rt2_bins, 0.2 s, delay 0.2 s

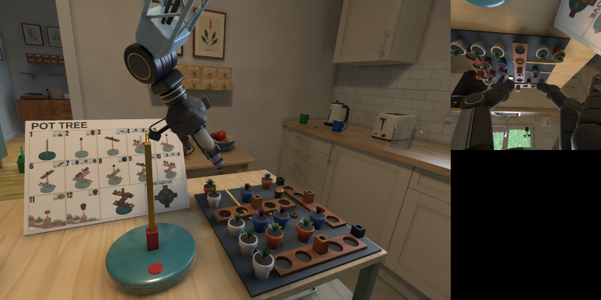R 763 61 199, -10 -52 -85, 97 -22 2, 44, tips 0 -35 176, 30 125 157, 0 32 178, -30 124 157. Camera 285 389 399, 75 -59 -29, -60 -80 5

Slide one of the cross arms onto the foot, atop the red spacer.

0 115 96 118 128 128 128 180 128 128 128 128 128 128 128 128 128 128 128 128
